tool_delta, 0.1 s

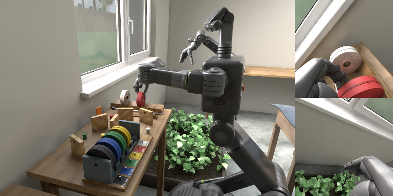R 307 230 1526, 0 100 0, -63 0 78, 96, tips 15 -12 123, 21 106 124, 4 106 125, -13 107 122, -28 104 102. L -38 402 1276, -8 98 -15, 95 3 -30, 28, tips 15 -25 125, 23 -68 126, 6 -68 126, -10 -40 66, -21 -39 60. Base. Camera 534, 0 33 94, 100 -1 0

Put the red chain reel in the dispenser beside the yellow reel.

R500500500 L500501500500500500484t500496499i500502500m500503499r500500500l500500500 B500500500
